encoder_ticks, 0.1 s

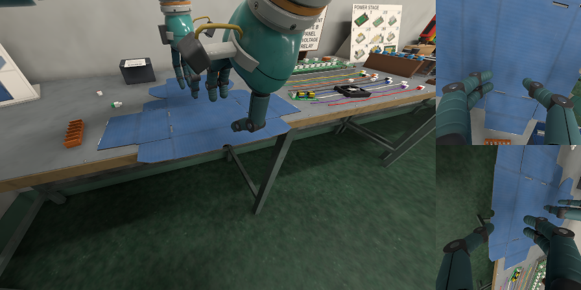R joints 91 42 -83 124 49 -73 73, 422 15 900, 45 26 -85, 68 53 52, 50, tips 0 -33 146, 12 34 147, -12 34 147. L joints 74 33 -44 74 61 -98 79, 574 124 877, 7 -2 -100, -83 -55 -4, 50, tips 0 33 146, 12 -34 147, -12 -34 147. Torso joints 467. Base. Head 6 42. Camera 191 9 1023, 74 8 -67, 10 -99 0
3085,2529,1099,3464,2601,1223,2874,50,0,-33,146,12,34,147,-12,34,147,2890,2421,1544,2885,2745,933,2944,50,0,33,146,12,-34,147,-12,-34,147,467,0,0,2048,2116,2526

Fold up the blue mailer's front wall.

3049,2492,1086,3461,2523,1190,2949,41,0,-28,146,12,29,147,-12,29,147,2887,2420,1542,2883,2742,938,2943,41,0,29,146,12,-29,147,-12,-29,147,467,0,0,2048,2116,2525
